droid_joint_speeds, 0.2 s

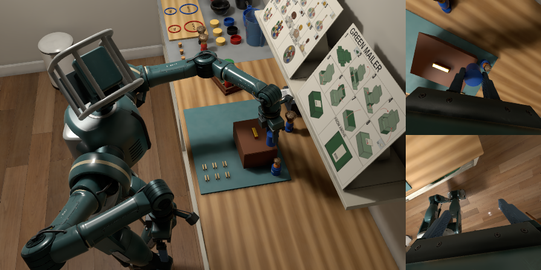R joints 35 113 -11 130 -59 97 -148, 259 -372 1119, 0 0 -100, 0 -100 0, 110. L joints 94 19 -88 66 -95 93 -109, 591 123 1017, 11 6 -99, 43 -90 -1, 37. Torso joints 401. Base. Camera 430 -1031 2242, -6 68 -73, 100 4 -4

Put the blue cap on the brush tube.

[-0.01, 0.00, 0.02, 0.01, 0.01, 0.00, 0.01, 0.00, -0.10, -0.50, -0.02, -0.63, -0.05, -0.23, -0.85, 1.00, 0.000, 0.000, 0.000, 0.00]
